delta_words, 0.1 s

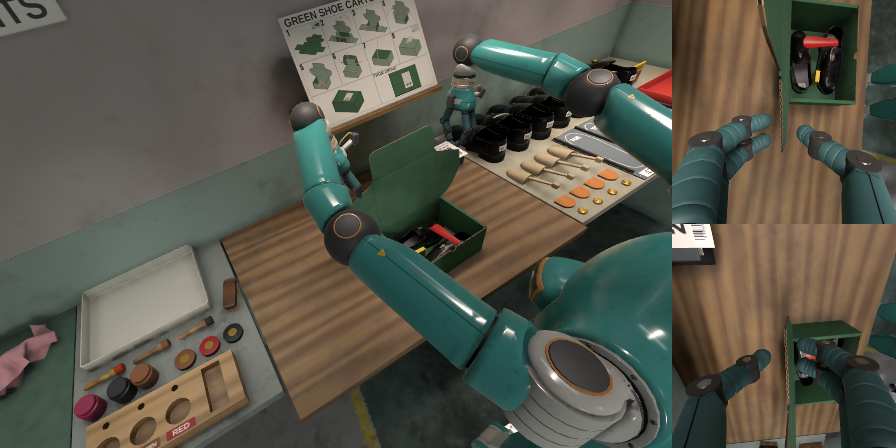R 280 551 874, -5 99 -12, 52 -8 -85, 26, tips 0 -22 145, 12 21 147, -12 21 147. L -30 541 674, 33 94 11, 51 -8 -85, 25, tips 0 22 145, 12 -21 147, -12 -21 147. Base. Camera 824, -10 70 71, 99 14 0

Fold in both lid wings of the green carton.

R up 1 tipaway 0 open 1t500500500i500500500m500500500 L left 16 down 12 away 1 tipleft 1 open 1t500500500i500501500m500500500 B500500500
